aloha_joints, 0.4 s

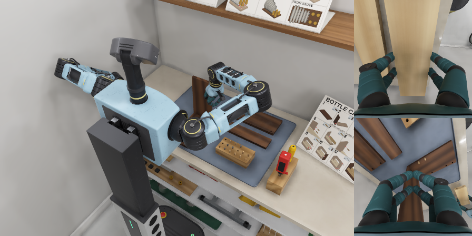R joints 103 30 -109 100 97 -66 -81, 479 -55 238, 9 15 -98, -86 52 0, 0, tips 18 -7 130, 19 7 130, -19 6 131, -19 -7 130. L joints 43 94 -83 108 78 -51 22, 312 467 60, 0 0 -100, -100 -5 0, 62, tips 19 38 130, 19 -41 131, -19 -40 131, -19 39 131. Torso joints 854. Base. Camera -505 -671 1291, 53 47 -71, 60 -80 -8
[0.754, 1.639, -1.457, 1.885, 1.367, -0.887, 0.378, 0.56, 0.019, 0.038, 0.130, 0.019, -0.041, 0.131, -0.019, -0.040, 0.131, -0.019, 0.039, 0.131, 1.792, 0.527, -1.908, 1.753, 1.692, -1.144, -1.415, 0.00, 0.018, -0.007, 0.130, 0.019, 0.007, 0.130, -0.019, 0.006, 0.131, -0.019, -0.007, 0.130, 0.854, 0.000, 0.000, 0.000]

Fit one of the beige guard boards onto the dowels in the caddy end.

[0.768, 1.673, -1.434, 1.919, 1.392, -0.920, 0.367, 0.43, 0.019, -0.001, 0.117, 0.019, 0.017, 0.104, -0.019, 0.018, 0.103, -0.019, -0.017, 0.105, 1.792, 0.527, -1.908, 1.754, 1.691, -1.143, -1.415, 0.00, 0.018, -0.005, 0.130, 0.019, 0.003, 0.129, -0.019, 0.002, 0.129, -0.019, -0.003, 0.129, 0.854, 0.000, 0.000, 0.000]
